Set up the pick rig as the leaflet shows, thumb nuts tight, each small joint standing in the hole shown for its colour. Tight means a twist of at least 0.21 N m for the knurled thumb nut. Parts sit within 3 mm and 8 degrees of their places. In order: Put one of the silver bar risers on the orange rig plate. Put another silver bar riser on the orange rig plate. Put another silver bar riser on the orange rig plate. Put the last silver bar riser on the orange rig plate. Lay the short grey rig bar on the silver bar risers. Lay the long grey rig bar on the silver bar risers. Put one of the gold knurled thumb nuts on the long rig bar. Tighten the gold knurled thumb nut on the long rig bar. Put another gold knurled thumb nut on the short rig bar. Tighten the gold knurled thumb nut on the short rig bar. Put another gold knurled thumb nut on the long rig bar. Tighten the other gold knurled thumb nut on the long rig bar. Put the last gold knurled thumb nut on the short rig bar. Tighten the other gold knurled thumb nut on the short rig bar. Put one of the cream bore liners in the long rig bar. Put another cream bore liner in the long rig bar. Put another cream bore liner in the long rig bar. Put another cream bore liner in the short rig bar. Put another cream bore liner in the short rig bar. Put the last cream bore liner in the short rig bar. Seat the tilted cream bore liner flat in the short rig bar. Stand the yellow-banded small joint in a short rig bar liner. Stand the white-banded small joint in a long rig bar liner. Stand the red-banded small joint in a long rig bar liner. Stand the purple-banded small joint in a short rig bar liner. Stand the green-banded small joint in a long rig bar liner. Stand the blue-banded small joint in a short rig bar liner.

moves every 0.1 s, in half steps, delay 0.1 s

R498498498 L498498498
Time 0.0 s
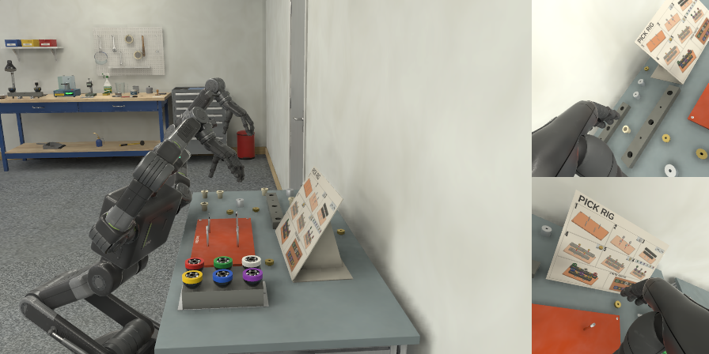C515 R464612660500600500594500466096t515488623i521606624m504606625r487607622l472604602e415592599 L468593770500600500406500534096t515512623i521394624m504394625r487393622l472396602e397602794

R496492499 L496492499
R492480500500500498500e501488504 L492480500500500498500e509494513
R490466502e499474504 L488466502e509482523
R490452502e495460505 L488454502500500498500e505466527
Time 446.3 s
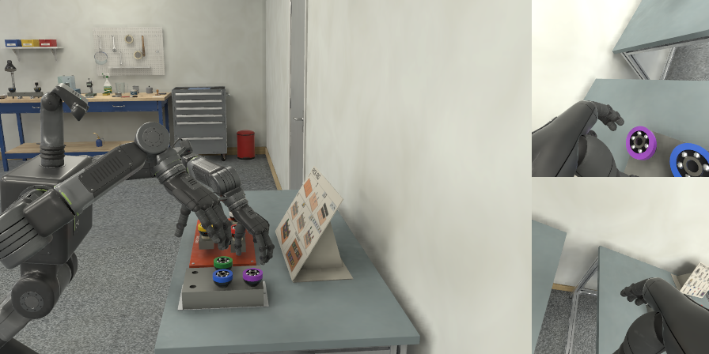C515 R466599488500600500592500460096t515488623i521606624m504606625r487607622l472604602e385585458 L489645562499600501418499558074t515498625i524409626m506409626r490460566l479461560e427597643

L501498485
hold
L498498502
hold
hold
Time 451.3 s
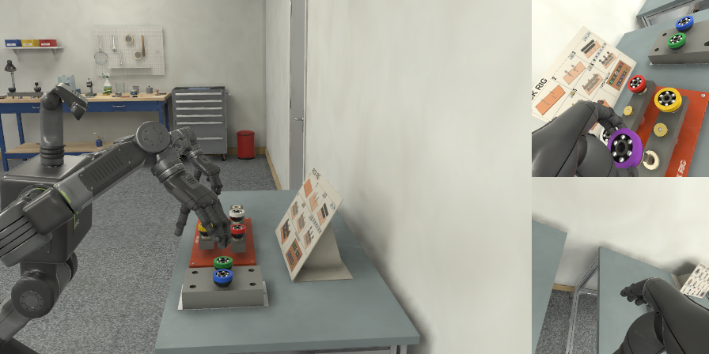C515 R466598489500600500592500460096t515488623i521606624m504606625r487607622l472604602e385585458 L445632670500600500414500551048t515487624i524423626m506424626r490457556l478458551e362600723

L498512498
hold
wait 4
L500494498
hold
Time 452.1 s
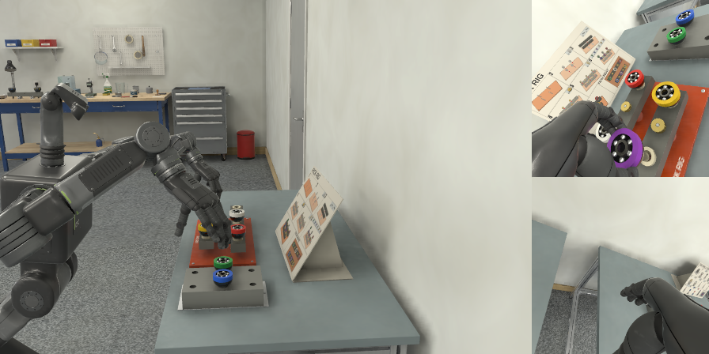C515 R466598489500600500592500460096t515488623i521606624m504606625r487607622l472604602e385585458 L445636670500600500413500550048t515487624i524423626m506424626r490457556l478458551e360601724

hold
hold
L500496500
L500502500
L500506500
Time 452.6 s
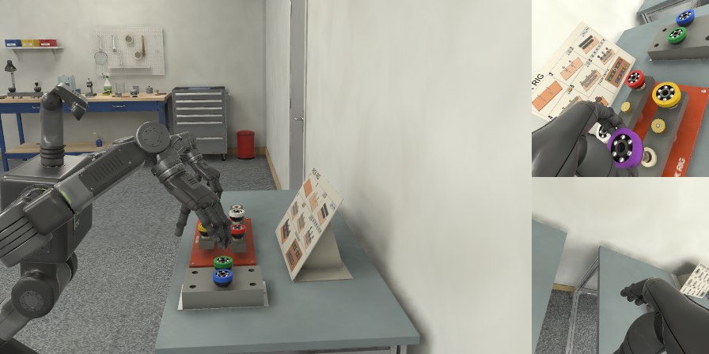C515 R466598489500600500592500460096t515488623i521606624m504606625r487607622l472604602e385585458 L446636670500600500413500550048t515487624i524423626m506424626r490457556l478458551e360601723

L500508498
L500506498
L498506498
L498506500
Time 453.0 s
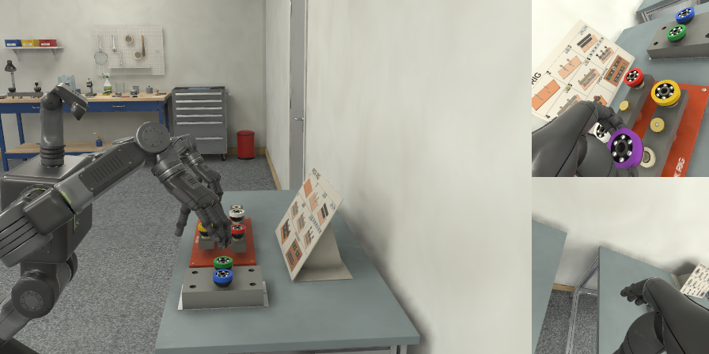C515 R466598489500600500592500460096t515488623i521606624m504606625r487607622l472604602e385585458 L446638670500600500413500550048t515487624i524423626m506424626r490457556l478458551e360602723

L498506500
L498506500
L498506500
L498508500
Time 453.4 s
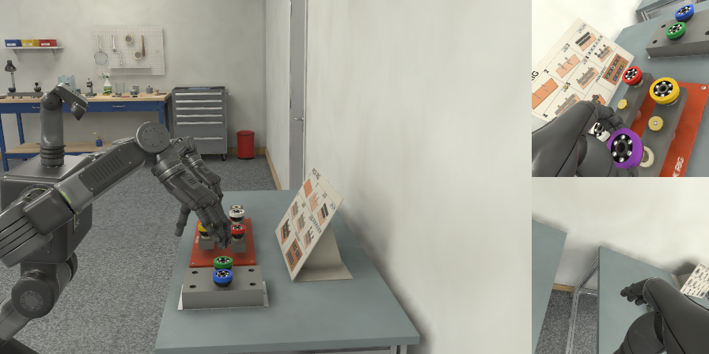C515 R466598489500600500592500460096t515488623i521606624m504606625r487607622l472604602e385585458 L446640670500600500413500550048t515486624i524423626m506424626r490457556l478458551e360602724

L498508500
L498508498
L498506498
L498506498
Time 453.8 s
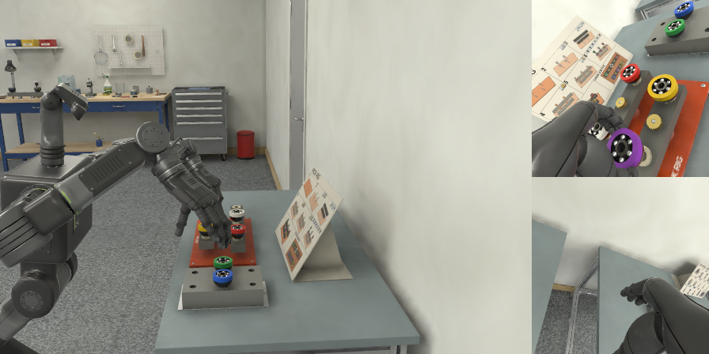C515 R466598489500600500592500460096t515488623i521606624m504606625r487607622l472604602e385585458 L446643670500600500413500550048t515487624i524423626m506424626r490457556l478458551e359603724

L498506500
L498506500
L498506500
L498506500
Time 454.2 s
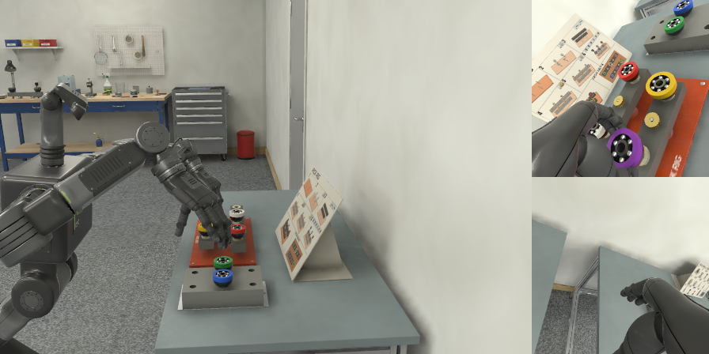C515 R466598489500600500592500460096t515488623i521606624m504606625r487607622l472604602e385585458 L446645670500600500413500550048t515486624i524423626m506424626r490457556l478458551e359603724

L498506500
L498506498
L498506498
L498508498t503473494i497513497m501515495
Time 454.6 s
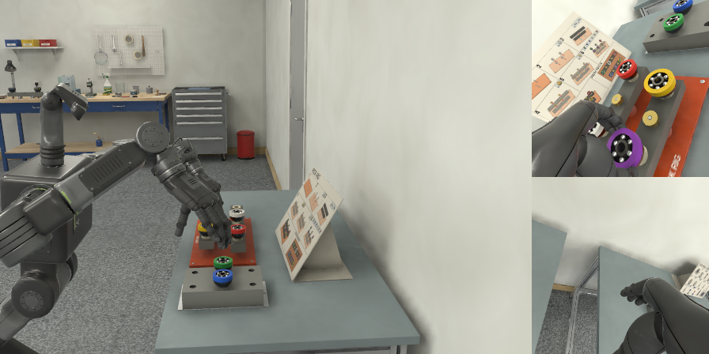C515 R466598489500600500592500460096t515488623i521606624m504606625r487607622l472604602e385585458 L446647670500600500413500550048t515486624i524423626m506424626r490457556l478458551e359603724

L498508500
L498508500t501483498i499508499m500510498
L498504500t499497500i501501500m499502500
L498502500t499500500i501499500m499499500
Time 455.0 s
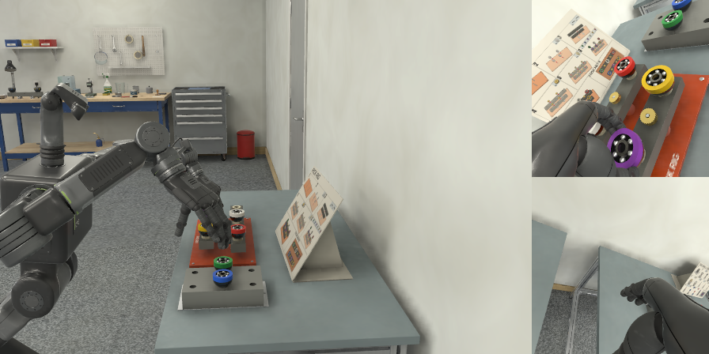C515 R466598489500600500592500460096t515488623i521606624m504606625r487607622l472604602e385585458 L446650670500600500413500550050t516488625i524423626m506423626r490457556l478458551e359604724

Lt499501500i500499500m500498500
Lt499501500i500498500m500498500
Lt500502500i500497500m500498500
Lt500506500i500492500m500493500r500502502l500501502
Li500492500m500491500r500501504l500501503
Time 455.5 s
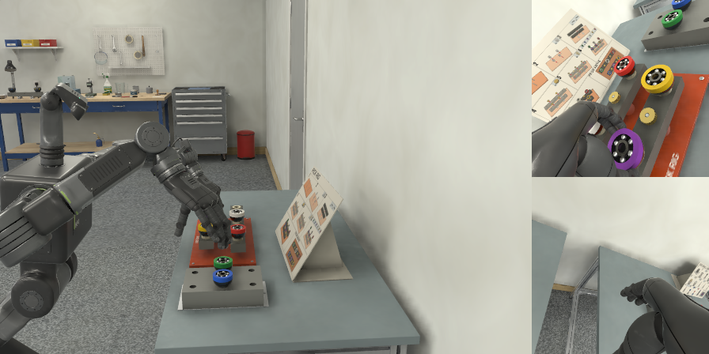C515 R466598489500600500592500460096t515488623i521606624m504606625r487607622l472604602e385585458 L446650670500600500413500550055t515490625i524420625m506420626r490457556l478458551e359604724

Lt500503500r500502507l501503504
Ll501501505
L500494498m501500500r500500504
L500486498r500500502l500500503
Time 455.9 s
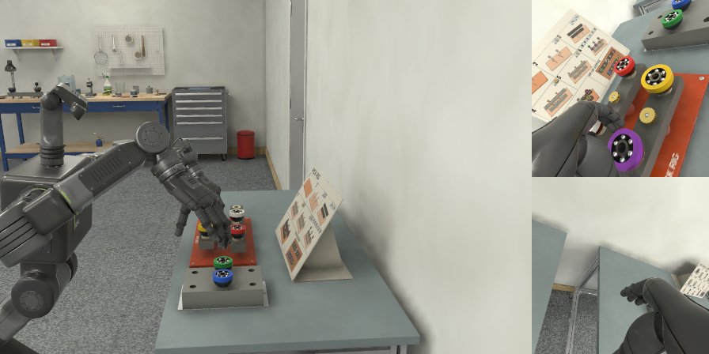C515 R466598489500600500592500460096t515488623i521606624m504606625r487607622l472604602e385585458 L446650670500600500413500550067t515494625i524413626m506412626r490459563l479461557e359604724

L500470498t500504500i500496500m500496500r500500502e504488499
L499448496l500500502
L504442479498498502500r500500502
L511456445498494502500r500501501
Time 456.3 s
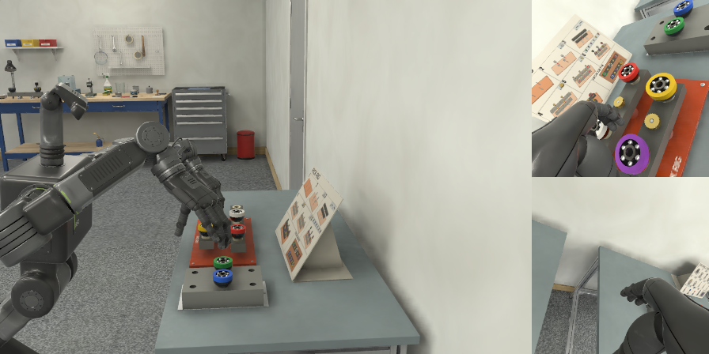C515 R466598489500600500592500460096t515488623i521606624m504606625r487607622l472604602e385584458 L446641668500600500413500549074t515498625i524409626m506409626r490459565l478461559e361602723

L521476412500492500500r500501501
L526494393500490500500e588488472
L525504389500490500500e595484463
L525508391500492500500
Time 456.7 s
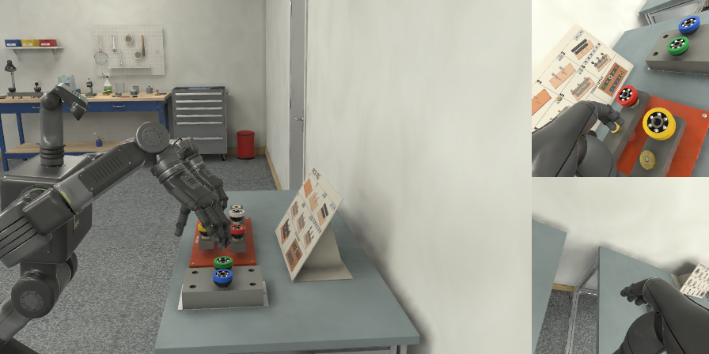C515 R466599488500600500592500460096t515488623i521606624m504606625r487607622l472604602e385585458 L451639648499600500410499544075t515498625i524409626m506408626r490460566l478461559e378599718

L523506391500492498500
L523508391500490498500
L523508391500490498500
L525508391500492500500e590488419
